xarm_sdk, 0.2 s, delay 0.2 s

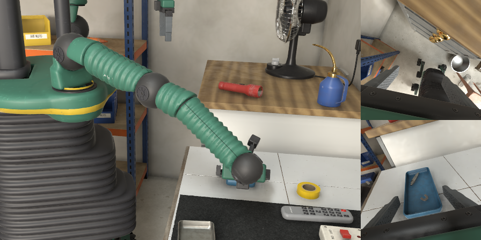R 523 -441 21, 29 80 -53, 94 -34 0, 110. L 418 219 307, 0 0 -100, 0 -100 0, 110. Base. Camera 101 -1425 606, 21 90 -37, 98 -22 3
right.set_servo_cartesian([522.7, -440.6, 20.8, -179.7, -58.3, 69.7])
right.set_gripper_position(850)
left.set_servo_cartesian([418.3, 218.9, 307.4, -179.9, 0.1, 0.0])
left.set_gripper_position(850)
base.move(0.0, 0.0, 0.0)

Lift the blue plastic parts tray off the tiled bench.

right.set_servo_cartesian([522.1, -440.7, 20.7, -180.5, -58.4, 70.4])
right.set_gripper_position(572)
left.set_servo_cartesian([418.4, 218.8, 307.4, -180.0, 0.1, 0.0])
base.move(0.0, -0.2, 0.0)
